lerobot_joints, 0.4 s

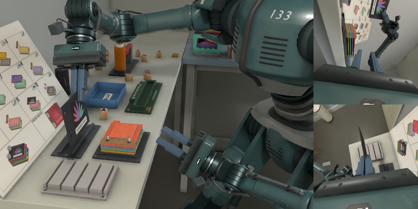R joints 73 41 -59 97 -94 76 2, 536 -105 187, 26 52 -82, 78 -61 -14, 2. L joints 23 31 -87 106 67 44 39, 334 -65 55, 58 -73 35, -31 20 93, 24. Torso joints 344. Base. Camera 753 637 517, -45 -79 -42, -87 48 2
{"right_j1.pos": 72.8, "right_j2.pos": 40.9, "right_j3.pos": -59.2, "right_j4.pos": 97.2, "right_j5.pos": -93.7, "right_j6.pos": 75.7, "right_j7.pos": 2.0, "right_grip.pos": 2, "left_j1.pos": 23.3, "left_j2.pos": 31.1, "left_j3.pos": -86.9, "left_j4.pos": 105.9, "left_j5.pos": 67.1, "left_j6.pos": 44.0, "left_j7.pos": 39.4, "left_grip.pos": 21, "t1.pos": 343.5, "forward.pos": 0.0, "left.pos": 0.0, "turn_left.pos": 0.0}

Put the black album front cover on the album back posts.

{"right_j1.pos": 64.8, "right_j2.pos": 49.5, "right_j3.pos": -53.3, "right_j4.pos": 102.9, "right_j5.pos": -77.8, "right_j6.pos": 75.5, "right_j7.pos": 3.6, "right_grip.pos": 0, "left_j1.pos": 23.9, "left_j2.pos": 30.9, "left_j3.pos": -87.1, "left_j4.pos": 105.5, "left_j5.pos": 65.8, "left_j6.pos": 45.1, "left_j7.pos": 40.3, "left_grip.pos": 21, "t1.pos": 343.5, "forward.pos": -0.1, "left.pos": 0.0, "turn_left.pos": 0.0}
